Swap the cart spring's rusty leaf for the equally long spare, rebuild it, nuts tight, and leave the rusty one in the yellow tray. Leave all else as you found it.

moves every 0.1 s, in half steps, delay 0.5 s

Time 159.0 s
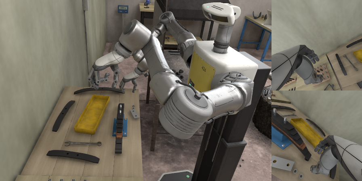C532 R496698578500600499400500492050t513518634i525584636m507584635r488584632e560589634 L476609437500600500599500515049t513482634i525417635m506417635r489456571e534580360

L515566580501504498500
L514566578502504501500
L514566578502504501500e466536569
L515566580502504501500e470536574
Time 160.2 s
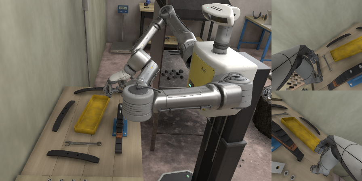C532 R493694584500600500400500498050t513518634i525584636m507584635r488584632e559581631 L483653490501600499600499506049t513482634i525417635m506417635r489456571e507604402

L511558552502502501500
L506550532
L504544517
L502534504
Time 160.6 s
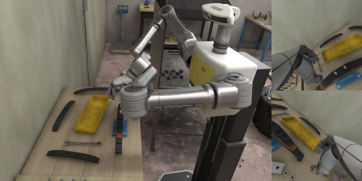C532 R493694584500600500400500498050t513518634i525584636m507584635r488584632e559581631 L485667508501600499600499504049t513482634i525417635m506417635r489456571e505613420

L503524500
L503510497
R503498500
hold
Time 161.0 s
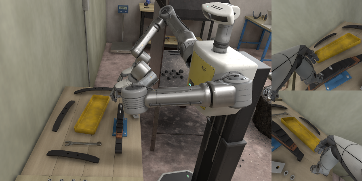C532 R493694585500600500400500498050t513518634i525584636m507584635r488584632e559581631 L487680520501600499600499502049t513482634i525417635m506417635r489456571e506621432

hold
hold
hold
hold
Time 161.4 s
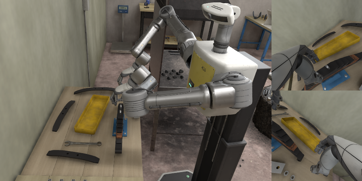C532 R493694584500600500400500498050t513518634i525584636m507584635r488584632e559581631 L487686521500600500600500502049t513482634i525417635m506417635r489456571e507624433

R504498498
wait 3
L500504497
L500514497500502500500
L500526497
L500536497
L500544497e506520505
L500546497e506520508
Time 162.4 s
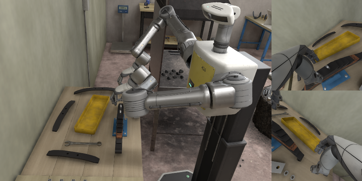C532 R493694584500600500400500498050t513518634i525584636m507584635r488584632e559581631 L487686521500600500600500502049t513482634i525417635m506417635r489456571e507624432

L501542498e506520505
L501536498
L501524498
L503514497
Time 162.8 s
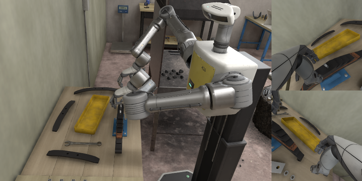C532 R493694584500600500400500498050t513518634i525584636m507584635r488584632e559581631 L486693521501600500600499501049t513482634i525417635m506417635r489456571e508627432

L504506498
hold
hold
L504506498r500501502
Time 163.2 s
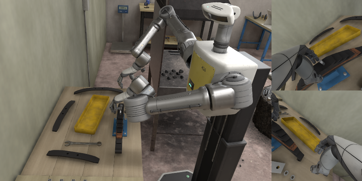C532 R493694584500600500400500498050t513518634i525584636m507584635r488584632e559581631 L486702521501600500600499501049t513482634i525417635m506417635r489456571e509632433

L504508498t500498500i500502500m500502500
Lt501495500i500505500m500505500r500500502
Lt501495500r500500502
Lt501495500i500505500m500505500
Lt501496500i500505500m500505500
Lt500501500i500505500m500505500
Li500505500m500505500
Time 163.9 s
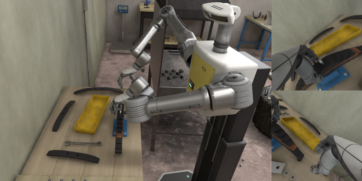C532 R493694584500600500400500498050t513518634i525584636m507584635r488584632e559581631 L486703521500600499600500501048t513481634i525417635m506417635r489456570e509633433

Li500505500m500505500
Lt501492499i500504499m500503499
Lt502474494i499511497m500510496r500500499
Lt505459485i498518494m500517492r500500497
